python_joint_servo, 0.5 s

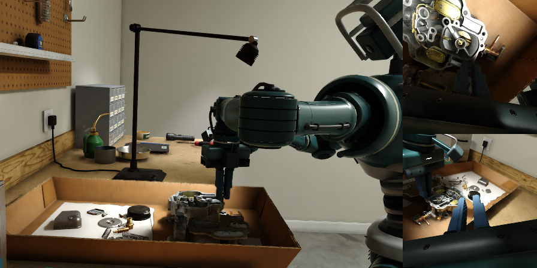R joints 57 9 -69 97 -103 30 -44, 409 223 176, 6 98 -21, 91 3 42, 12. L joints 39 92 -42 135 90 -87 -165, 291 346 89, 0 0 -100, -48 -88 0, 8. Torso joints 429. Camera -231 1007 368, 67 -73 -16, -73 -68 6
right.servo_j([0.999, 0.156, -1.199, 1.690, -1.796, 0.532, -0.763])
right.gripper.move(0.012)
left.servo_j([0.686, 1.610, -0.731, 2.362, 1.564, -1.519, -2.871])
left.gripper.move(0.008)
torso.move(0.429)

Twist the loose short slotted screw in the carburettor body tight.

left.servo_j([0.670, 1.611, -0.715, 2.366, 1.560, -1.519, -1.866])
left.gripper.move(0.012)
